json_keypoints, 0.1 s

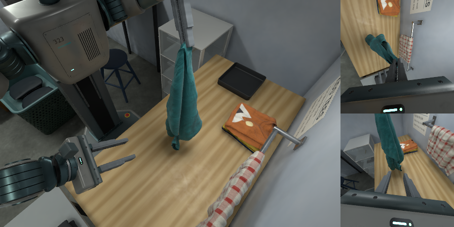R 566 -149 1084, 10 79 -60, 90 -33 -28, 44. L 576 106 1328, 50 -24 -83, 86 14 48, 4. Base. Camera 822 -233 1608, -38 43 -82, 75 67 0
{"right": {"points": [553.5, -243.6, 1155.9, 536.8, -138.1, 1092.5, 594.8, -159.1, 1074.8]}, "left": {"points": [515.1, 135.5, 1427.8, 585.9, 108.0, 1334.1, 565.3, 104.6, 1322.6]}, "base": [0.0, 0.0, 0.000]}

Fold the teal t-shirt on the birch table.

{"right": {"points": [555.2, -246.8, 1130.6, 532.6, -138.3, 1073.7, 596.6, -153.0, 1059.8]}, "left": {"points": [513.7, 133.3, 1429.8, 586.0, 106.5, 1336.9, 563.5, 103.0, 1324.1]}}
